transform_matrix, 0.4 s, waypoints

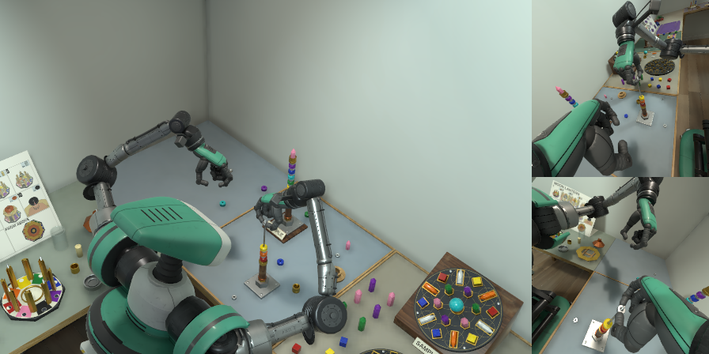R 456 5 1030, -26 2 -97, 8 100 0, 4, tips 18 33 106, 18 60 108, 6 44 66, -10 41 59, -21 41 54. L 422 198 1067, -23 -21 -95, -70 72 0, 16, tips 17 -25 106, 17 -69 107, 6 -43 74, -10 -40 66, -21 -39 60. Base. Camera -414 -885 2257, 54 55 -64, 74 -68 4
right matrix: -0.962 0.082 -0.260 0.456 0.079 0.997 0.023 0.005 0.261 0.002 -0.965 1.030; gripper: 0.004; thumb: 0.018 0.033 0.106; index: 0.018 0.060 0.108; middle: 0.006 0.044 0.066; ring: -0.010 0.041 0.059; little: -0.021 0.041 0.054
left matrix: -0.680 -0.698 -0.225 0.422 -0.665 0.716 -0.214 0.198 0.310 0.004 -0.951 1.067; gripper: 0.016; thumb: 0.017 -0.025 0.106; index: 0.017 -0.069 0.107; middle: 0.006 -0.043 0.074; ring: -0.010 -0.040 0.066; little: -0.021 -0.039 0.060
base: 0.000 0.000 0.000

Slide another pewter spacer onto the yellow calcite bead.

right matrix: -0.947 0.083 -0.312 0.455 0.077 0.997 0.029 0.005 0.313 0.003 -0.950 0.973; gripper: 0.000; thumb: 0.017 0.035 0.105; index: 0.018 0.057 0.106; ring: -0.010 0.042 0.059
left ring: -0.010 -0.040 0.065
